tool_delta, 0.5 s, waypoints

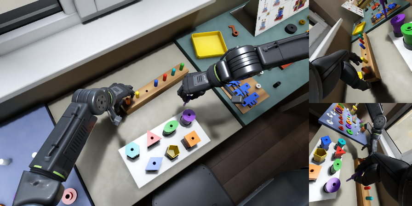R 137 559 246, 0 100 0, -100 0 -4, 9, tips 12 27 105, 20 48 106, 5 48 105, -8 35 50, -18 34 45. L -78 645 260, 1 100 0, -57 0 -82, 59, tips 13 -3 104, 20 -75 105, 6 -75 105, -8 -34 56, -18 -33 50. Base. Camera 1535, 4 93 37, 100 -5 0

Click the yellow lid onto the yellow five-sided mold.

R502498502501501498491t502509498i499494498m500497499r500499501l500500501 L414433566500498485501t500500500i500500500m500500500l500500500 B500500500
